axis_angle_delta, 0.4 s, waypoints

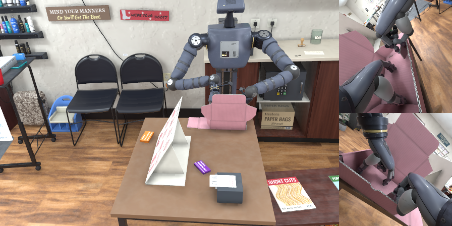R 470 -87 852, 26 0 -97, 97 2 26, 0, tips 21 47 79, 17 49 125, 6 43 74, -10 40 66, -22 39 60. L 515 -2 817, 1 -1 -100, -28 96 -1, 84, tips 15 2 125, 24 -97 125, 7 -97 125, -10 -40 66, -22 -39 59. Base. Camera 2164 -157 1828, -86 -12 -49, -10 99 -6

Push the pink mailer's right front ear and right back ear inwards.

right position: 3.6 -5.4 -0.5; rotation: -0.09 -0.99 0.10 1.9; thumb: 0.1 -0.5 0.3; index: 0.0 0.0 0.0; middle: 0.0 0.0 0.1; ring: 0.0 0.0 0.1; little: 0.0 0.0 0.0
left position: 0.1 0.3 -1.2; rotation: 0.46 0.89 0.05 0.9; gripper: 8.0; thumb: 0.0 -0.4 0.0; index: 0.0 0.0 0.1; middle: -0.1 -0.2 0.1; ring: 0.0 0.0 0.0; little: 0.1 0.0 0.0
base: 0.0 0.0 0.0
